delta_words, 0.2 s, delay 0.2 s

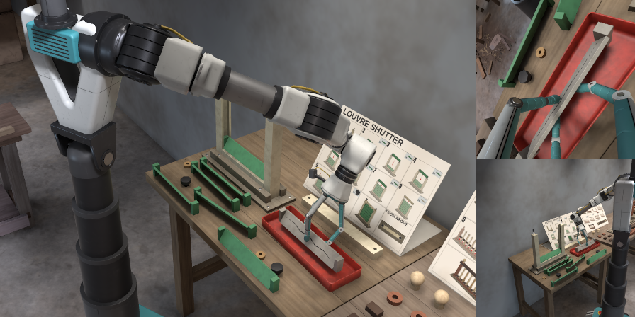R 202 1151 1288, -47 84 -27, 70 54 47, 41, tips 0 4 199, 34 20 199, -32 20 199. Base. Camera 1206, 0 56 83, 100 0 0

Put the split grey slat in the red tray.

R left 1 down 20 near 1 tipaway 0 open 1t500505498i500496500m500496500 B500500500
